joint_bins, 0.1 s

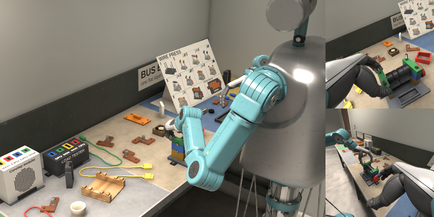R joints 12 65 -27 126 84 -48 17, 333 -174 192, -29 50 -82, 87 50 0, 72, tips 15 3 124, 24 90 126, 7 90 125. L joints 18 25 -40 114 14 -68 56, 436 75 101, 2 -37 -93, -100 -1 -1, 54, tips 16 -11 124, 24 -80 125, 7 -80 125. Torso joints 431. Base. Camera -466 1338 1002, 55 -71 -44, -78 -62 1

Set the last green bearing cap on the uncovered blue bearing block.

128 128 128 128 128 128 128 193 128 128 128 128 128 128 128 128 128 128 128 128 128 128 128 128 138 127 150 132 129 117 130 128 116 131 128 128 128 128
